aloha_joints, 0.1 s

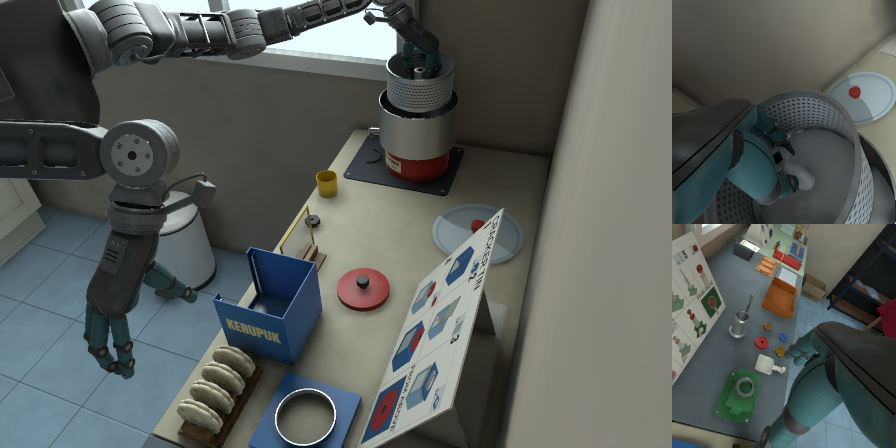R joints 109 -9 -113 52 -88 97 -54, 629 29 395, 5 11 -99, 35 -93 -8, 96, tips 15 -12 123, 21 106 124, 4 106 125, -13 107 122. L joints -39 58 73 62 76 -72 -38, 211 878 276, 0 0 -100, -92 -39 0, 19, tips 15 -30 124, 24 -65 125, 6 -63 124, -10 -43 56. Torso joints 424. Camera 1111 -12 920, -62 41 -67, 60 79 -7
[-0.678, 1.016, 1.273, 1.081, 1.331, -1.260, -0.661, 0.20, 0.015, -0.030, 0.124, 0.024, -0.065, 0.125, 0.006, -0.063, 0.124, -0.010, -0.043, 0.056, 1.897, -0.155, -1.977, 0.903, -1.537, 1.697, -0.940, 1.00, 0.015, -0.012, 0.123, 0.021, 0.106, 0.124, 0.004, 0.106, 0.125, -0.013, 0.107, 0.122, 0.424]

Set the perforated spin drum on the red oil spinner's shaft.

[-0.666, 1.003, 1.233, 1.043, 1.360, -1.213, -0.696, 0.04, 0.019, -0.058, 0.113, 0.021, -0.049, 0.120, 0.005, -0.051, 0.119, -0.010, -0.043, 0.056, 1.895, -0.156, -1.978, 0.900, -1.537, 1.696, -0.940, 1.00, 0.015, -0.012, 0.123, 0.021, 0.106, 0.124, 0.004, 0.106, 0.125, -0.013, 0.107, 0.122, 0.425]
